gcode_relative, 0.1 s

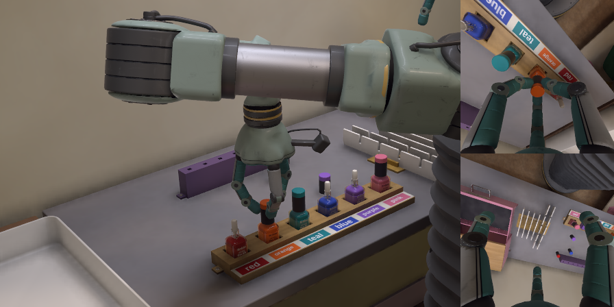R 433 -129 300, 0 0 -100, 0 100 0, 142, tips 0 -82 147, 71 41 147, -71 41 147. L 356 329 80, 0 0 -100, -99 11 0, 16, tips 0 16 145, 13 -8 145, -15 -8 146. Base. Camera -531 749 616, 85 -34 -41, -40 -91 -6

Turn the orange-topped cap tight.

T2 G91 G1 X0.0 Y0.0 Z0.0 A0.0 B0.0 C0.0 S1.7
T2 M100 (thumb) 0.0 8.0 5.0
T2 M100 (index) 9.0 -5.0 6.0
T2 M100 (middle) -10.0 -6.0 7.0
